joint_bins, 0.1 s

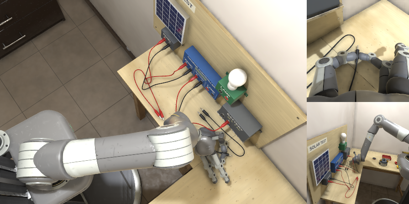R joints 30 65 22 112 63 -71 76, 627 -246 21, 48 -62 -62, -70 -69 15, 3, tips 0 -16 158, 30 110 169, 0 11 160, -30 111 168. Torso joints 843. Base. Camera 272 -275 1388, 15 26 -95, 85 -52 0

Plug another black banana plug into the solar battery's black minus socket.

129 126 128 130 128 129 128 0 128 126 130 128 127 129 128 131 131 128 126 129 128 128 128 128
